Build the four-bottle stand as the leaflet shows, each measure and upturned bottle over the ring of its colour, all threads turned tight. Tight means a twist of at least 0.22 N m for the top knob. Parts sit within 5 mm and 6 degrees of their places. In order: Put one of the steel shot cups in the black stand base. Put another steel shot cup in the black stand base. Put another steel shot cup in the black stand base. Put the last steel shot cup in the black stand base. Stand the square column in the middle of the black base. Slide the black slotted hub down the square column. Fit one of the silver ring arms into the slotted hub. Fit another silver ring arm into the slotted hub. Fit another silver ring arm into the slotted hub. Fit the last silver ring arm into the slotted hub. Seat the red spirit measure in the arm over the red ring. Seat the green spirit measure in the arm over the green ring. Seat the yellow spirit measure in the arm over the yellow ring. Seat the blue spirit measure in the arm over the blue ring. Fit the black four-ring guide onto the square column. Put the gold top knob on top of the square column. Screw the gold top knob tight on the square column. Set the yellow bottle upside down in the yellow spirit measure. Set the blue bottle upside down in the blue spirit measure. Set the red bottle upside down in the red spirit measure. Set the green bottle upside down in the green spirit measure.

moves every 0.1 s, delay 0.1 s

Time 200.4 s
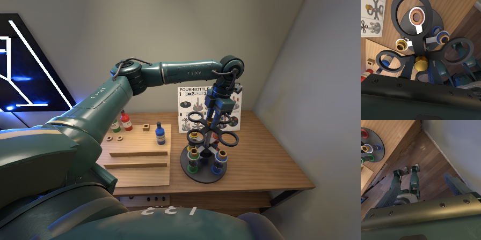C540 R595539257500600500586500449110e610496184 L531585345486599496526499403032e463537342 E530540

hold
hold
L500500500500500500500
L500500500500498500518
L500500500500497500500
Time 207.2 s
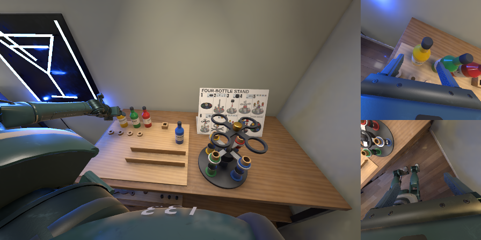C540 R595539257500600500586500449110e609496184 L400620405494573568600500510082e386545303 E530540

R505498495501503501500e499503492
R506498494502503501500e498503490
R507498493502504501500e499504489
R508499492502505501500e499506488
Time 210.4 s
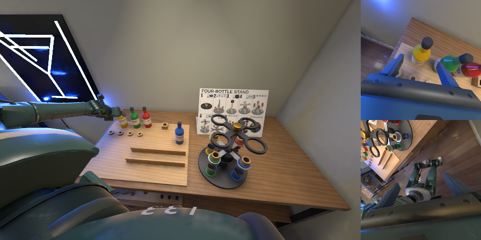C540 R598547254465592518576539448110e627545188 L400620405494573568600500510082e386545304 E530540

R493495506496496493500e494449488 Le500501500
R495495505496496492500e491439481
R497495503496498491500e490443481
R499493502496499490500e491453490
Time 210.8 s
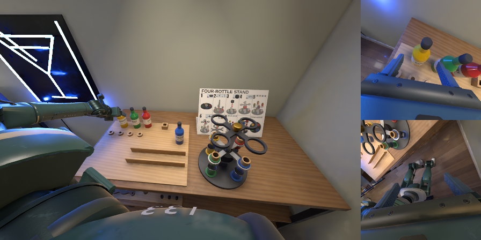C540 R595545257473595512583530452110e628538194 L400620405494573568600500510082e386545303 E530540

R500491502496500489500e492460497
R500493500496500490500e493470501
R500494500496500492500e495479503
R501495500497501493500e495483503
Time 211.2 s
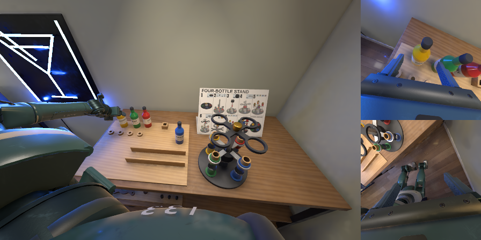C540 R594542258485599506586516452110e625522193 L400620405494573568600500510082e386545303 E530540

R501495499498501493500e495485502
R501495499498501494500e495486501
R502496499498501495500e496488501
R502497499498501496500e496490500
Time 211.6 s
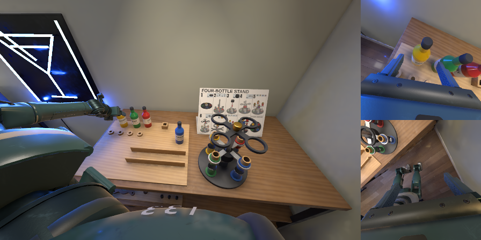C540 R594540258494600503587506451110e623516194 L400620405494573568600500510082e385545303 E530540

R502497499499501496500
R501497499
R501498499500501498500
hold
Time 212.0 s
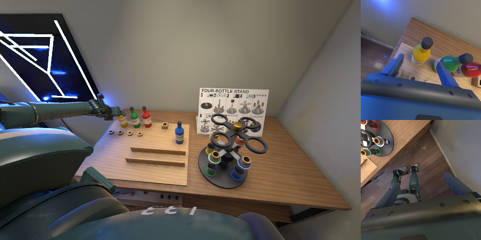C540 R595539257500600501586501450110e622513194 L400620405494573568600500510082e386545303 E530540

hold
L499509506
L499518513500499500500
L499525519
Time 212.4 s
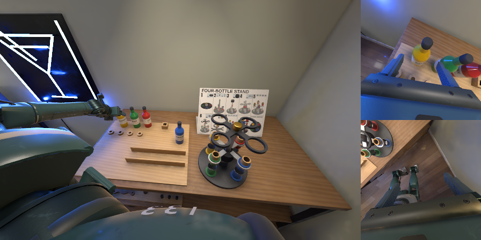C540 R595539257501600501586500449110e622512194 L400621406494573568600500510082e386545304 E530540

L498525521
L497522520
L497517516500500501460
L498509510
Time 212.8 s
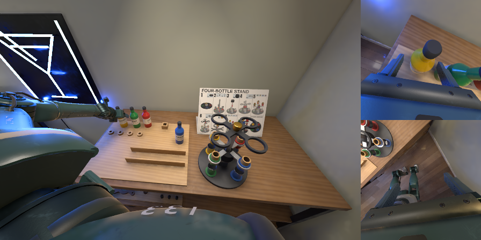C540 R595539257501600501586500449110e622512194 L399631414493573568599500510082e394548315 E530540

hold
hold
hold
hold
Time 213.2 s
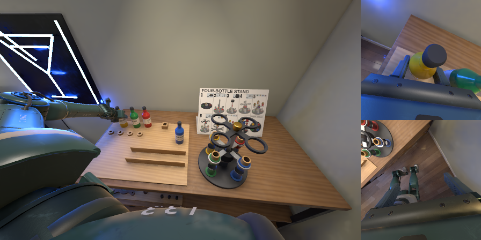C540 R595539257501600501586500449110e622512194 L399633416493573568599500510051e397549318 E530540

R499499501500500501500 L500498500
R494494508502500504500e498494502 L500487500
R487491518506501508500e497492506 L501472500
R476497533511503514500e500496509 L502457500501500499500
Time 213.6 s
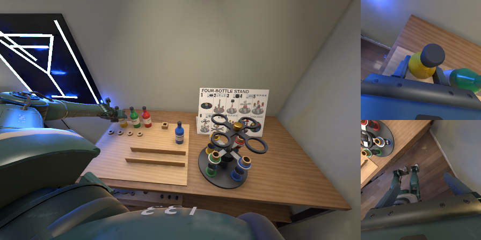C540 R594538258498600502586502449110e622512194 L399632416493573568599501510051e396548317 E530540

R468507547516505520500e503503512 L504449499501501498500
R463511555518506523500e505507513 L507447498501502498500
R461511557519506525468e506511514 L511448497501502497500
R460510556519506525500e506512515 L515448496501502496500
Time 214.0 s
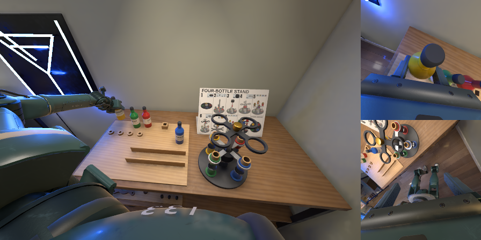C540 R582539276475594522578534447110e622511199 L400613415495573568600498509051e389545309 E530540

R461509556520506525500e506514517 L519448494501503494500
R462508556520506525500e506515520 L524449492501504493500
R462507556520506525500e506516525 L528451491501505491500
R463507555520506525500e504518531 L535453489501506489500
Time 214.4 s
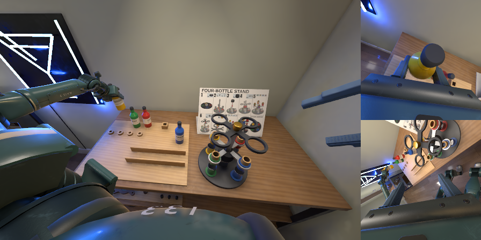C540 R567542300448571548555571456079e625516207 L408592413503573568599491506051e385545303 E530540

R463506555520505525500e503522537 L541455487500507487500
R464506554520505525500 L546459484500507486500
R465504553519506525500 L549463482500508484500
R467504550518506524500 L551468481499508484500
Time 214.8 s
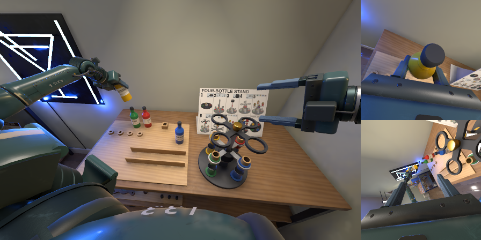C540 R552545324434534568524594476078e626525222 L423574407522571567596473497051e384545301 E530540

R470503546517505522500 L550473482498508484500
R473503541516505520500 L548477482498508484500
R477502536514505518500 L544481483498507485500
R478500533513504517500 L542483483498507486500
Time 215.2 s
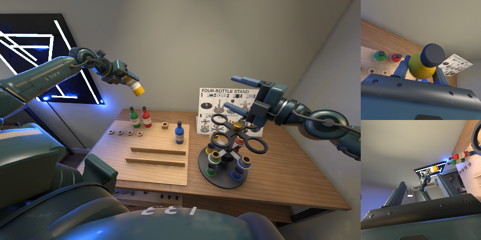C540 R540546344435496576493600499078e621551242 L444563399545565562587452487051e384544301 E530540

R481499529510504514500 L547482481497508485500
R483499523507504509500 L555479478496509483500
R487496514504502505500 L560477475495510481500
L560477474494510480500
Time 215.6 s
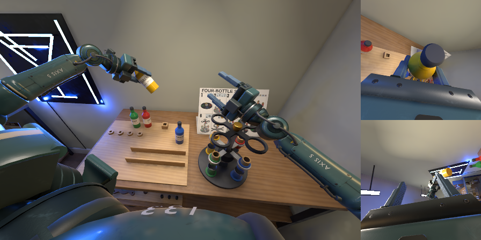C540 R532547356442474577475596514078e603580253 L464555392564555553572434480051e386543303 E530540

L560476474493510480500
R500500499 L560476475492510481500
L559476475492510482500
L557477475491510482500
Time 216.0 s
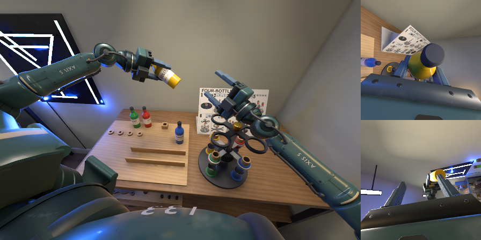C540 R530546358443472577473595515078e600582254 L490546381584538538548415479051e390542310 E530540

L549483478493508486500e516494518
L536492483496504492500e513493514
L521497489498502496500
L508500495
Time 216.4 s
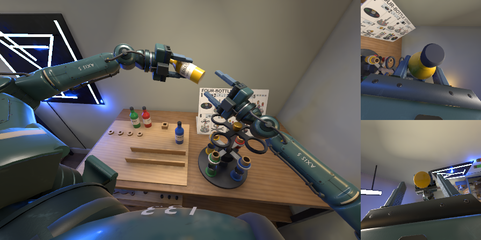C540 R530547357443472577473595515078e600582254 L510539372594524525528405484051e396539318 E530540

hold
hold
R499499501
R496495505501499499500
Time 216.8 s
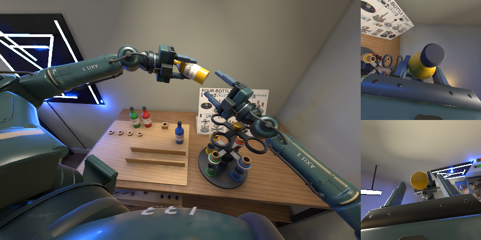C540 R530547358443472577473595515078e600582254 L513539371594523524527405484051e397539319 E530540

R492491509
R487491512501499499500
R483492511
R483493510
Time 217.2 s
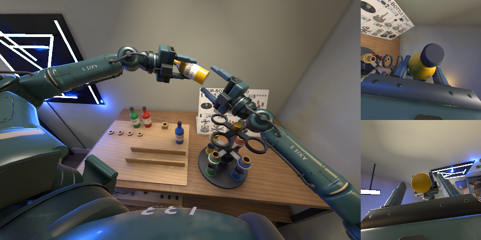C540 R526543362441471576474595516078e596581258 L512539371594523524527405484051e397539319 E530540

R486494507
R492497504
hold
R500500500
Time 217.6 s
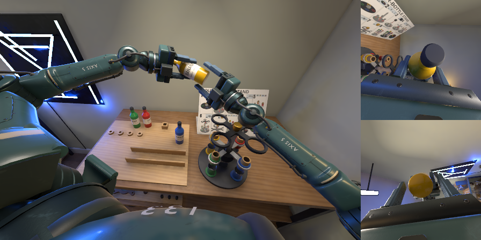C540 R522541364441471576474595516078e594577263 L512539371594523524527405484051e397539319 E530540

R500500499500500500464
hold
hold
hold
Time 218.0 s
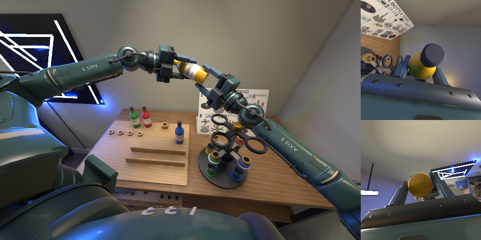C540 R522542364441471576474595516059e594577263 L512539371594523524527405484051e397539319 E530540

hold
hold
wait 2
L500499499500500500531
hold
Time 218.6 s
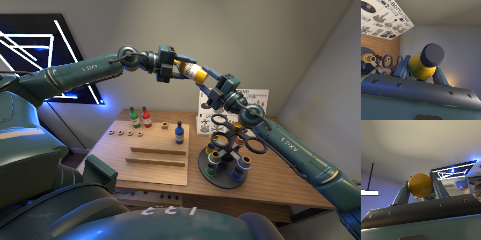C540 R522541364441471576474595516051e594577263 L512539371594523524527405484051e397539319 E530540

hold
hold
hold
hold
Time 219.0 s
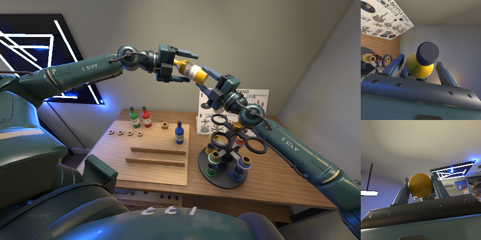C540 R522542364441472576474595515051e595576263 L512539371594523524527405484082e397539319 E530540

L493499498
L481495495
R502500497499498497500 L470502492503501504500
R509503494495496490500 L466519491508505512500
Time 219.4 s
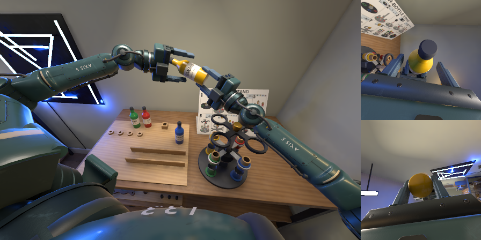C540 R522542364441472576475596515051e595576263 L507538369594523524528405484082e395540316 E530540

R514504493491494481500 L471537493512508518500
R513503495487491472500 L483547496515509522500
R511502497485489466500 L489554498517509524500
R513501498485488459500 L491560499520511526500
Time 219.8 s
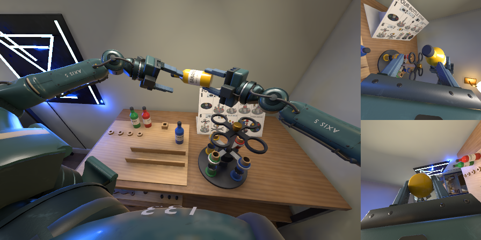C540 R526544362429506570506600498051e606554262 L497554367588544520548420464082e390542310 E530540

R516499496486487454500 L490566500523512527500
R520498495488486451500 L489568501525512527500
R522497495491485451500 L489567501526511525500
R522495495494485450500 L491566502524510522500
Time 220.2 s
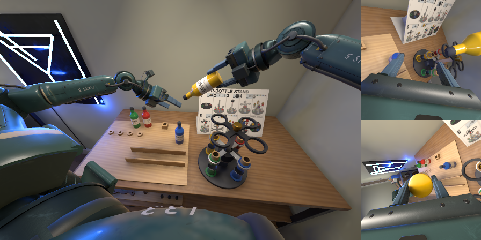C540 R533543360441564549568572487051e599527266 L493581368570567526563460433082e391543312 E530540

R523496496496485449500 L494565503521509518500
R521510498499487456500 L497563503516506513500e511506514
R518528499501489464500 L499561503511504509500e513506516
R512539500501493479500 L501550503506502505500
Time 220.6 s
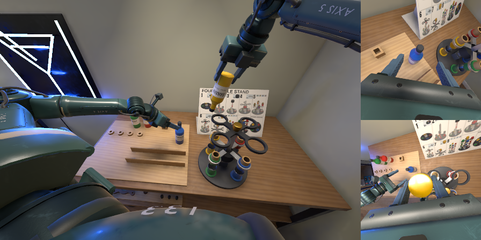C540 R542546358488592537599513501051e581511272 L491609369557573538560495420082e395546316 E530540

R505539500500497492500 L502536503
R500530500 L501519501
R499521499
R500509499
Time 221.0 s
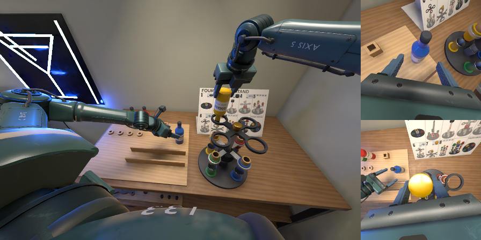C540 R543560358498593537600500506051e581514273 L491622370555573540559500419082e399548320 E530540

hold
L500500500500501500500
hold
hold
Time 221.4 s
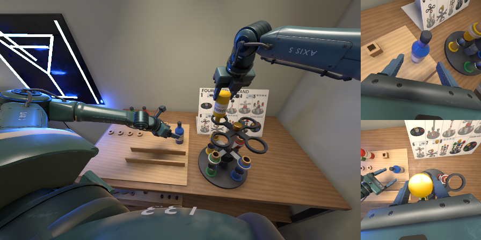C540 R543562358498593537600500505051e581515273 L491622370556573540558500419082e399548320 E530540

R502508498499500500500 L500499500
R504518496498500501500
R504528496e507509501
R501530498e505510502
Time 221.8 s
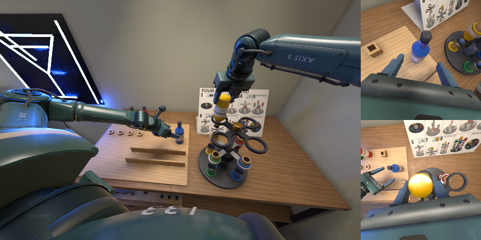C540 R545567357497593536600501505051e583516273 L491622370556573540558500419082e399548320 E530540

R499526499e503510502
R500519500e502508502
R501515500e501505501 L500500500
R500513499
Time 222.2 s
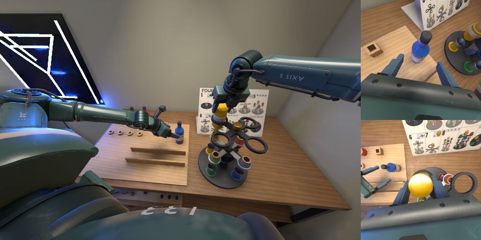C540 R545578357497593535600501505051e584521274 L491622370556573540558500419082e399548320 E530540

R499508499
hold
hold
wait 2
R500503500 L506506507
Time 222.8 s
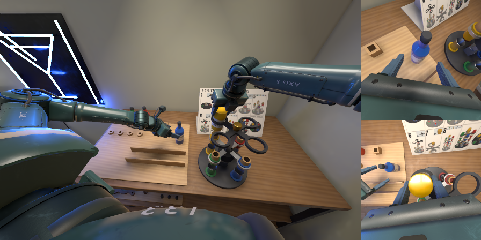C540 R545581357497593535600501505051e584522274 L491622370556573540558500419082e399548320 E530540

R500507500 L513513513
R500508500 L518519516
R500506500 L518522516
L516521514
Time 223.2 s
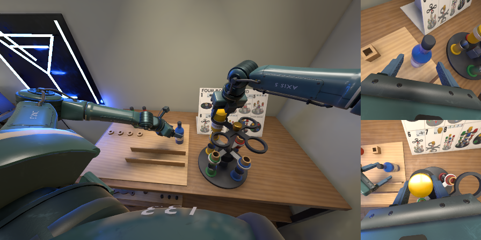C540 R545583357497594535600501505051e584523275 L496626374556573539558500419082e405550325 E530540

R500502499500500500519 L513518510500499500460
L508510506
hold
L500500500
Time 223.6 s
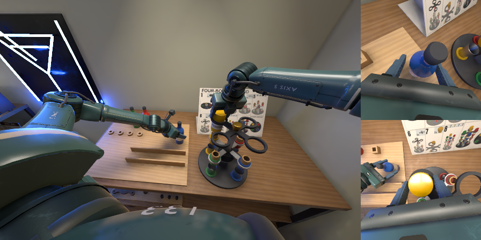C540 R544584357497593536600501505064e585523275 L501634379556573540559499419067e412555330 E530540

hold
hold
R500498500 L499499500
R500486500 L499489500
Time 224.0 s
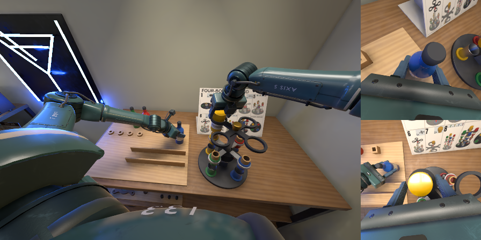C540 R545584357497593536600501505070e585523275 L501633379555573540559500419051e412555330 E530540

R500472500500500502500 L500475500
R500465496499505515500 L507457497495498495500e493478498
R500465492499510530508 L511446492489495491500
R500471489501513542500 L516440490484493487500
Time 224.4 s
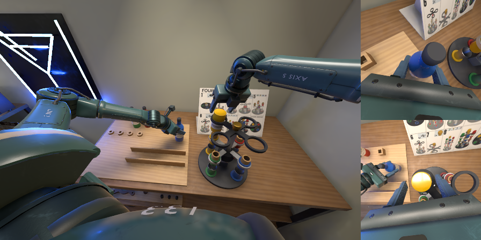C540 R545575357491593536600509503070e587521273 L502625378556573538560496420051e410550329 E530540

R500477489504515549500 L517439488482492485500
R500479489507516551500 L518439488482492483500
R502477490509516552500 L518439488482492482500
R503474490512515551500e536559457 L518439489483492482500
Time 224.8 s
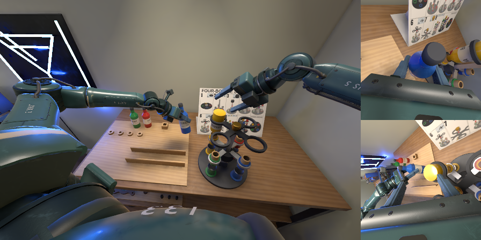C540 R545564352444568548572568487078e608534260 L508601373567569527564465432051e406544327 E530540

R506474491515515550500e523565461 L518439489483492482500
R507475491516514544500 L516445490486493483500
R508479492516513538500 L513452491488494484500e497494497
R506481494515511532500 L512454492488494485500e498493498
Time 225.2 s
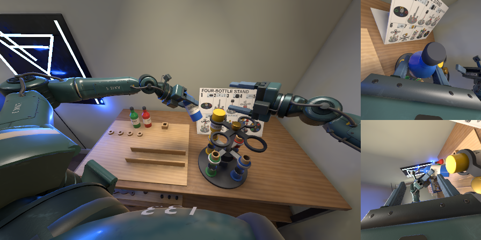C540 R547553349429510570510599496078e618559244 L516576369580556521558435451051e404541325 E530540

R500483499512508524500 L514447492487493483500e500491499
R496486502509506516500 L516441490486493481500
R495491502505503508500 L516440489487493480500
L516447490488493481500
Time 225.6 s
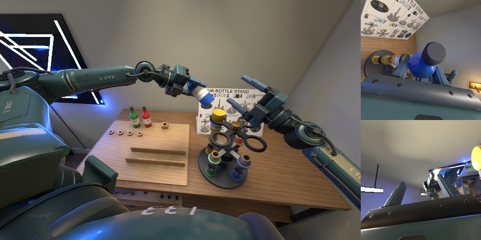C540 R549547348441473577476596515078e609583240 L522555365590539520543415470051e403538324 E530540

L517465489492495487500
L516483490496497493500
L509495494498499497500
L503498498
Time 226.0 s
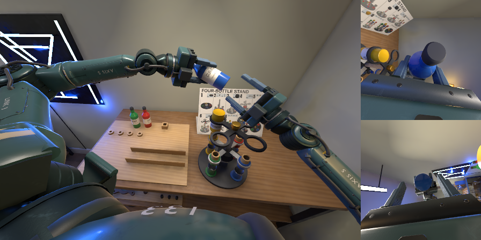C540 R548546348443471577474595516078e608585241 L529539361594524524528405484051e405534326 E530540

hold
hold
R494496502500500501500
R488492505
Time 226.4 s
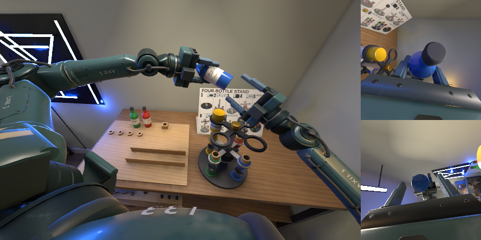C540 R548546348443471577474595516078e608585241 L530539360594523524527405484051e406534326 E530540

R483490509 L499500500500500499500
R482491510
R482493509
R486495507
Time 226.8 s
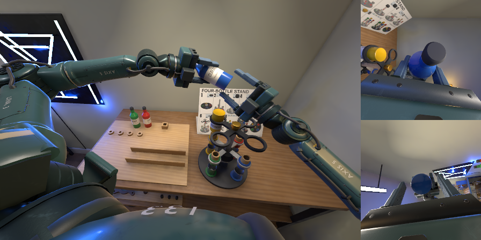C540 R542543351443470577473595516078e607581246 L529539360594522524527405484051e406534326 E530540

R492497504
R497499502
hold
R500500499499500500464
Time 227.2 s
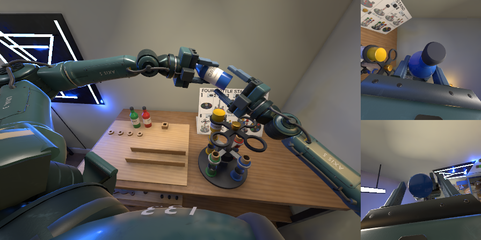C540 R538541353443471577473595516078e606579250 L529539360594522524527405484051e406534326 E530540

hold
R500499499500500500500
R500500500
hold
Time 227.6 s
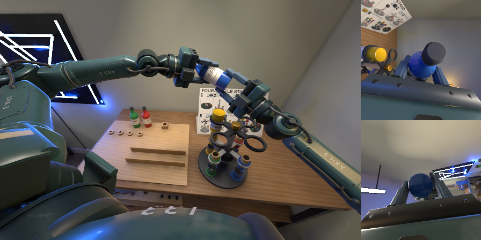C540 R538541353443471577473595516054e607578250 L529539360594522524527405484051e406534326 E530540

hold
hold
hold
L500499500500500500531
hold
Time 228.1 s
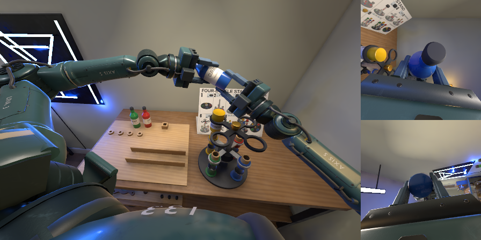C540 R538541353443471577473595516051e606578250 L529539360594522524527405484052e406534326 E530540

hold
hold
hold
hold
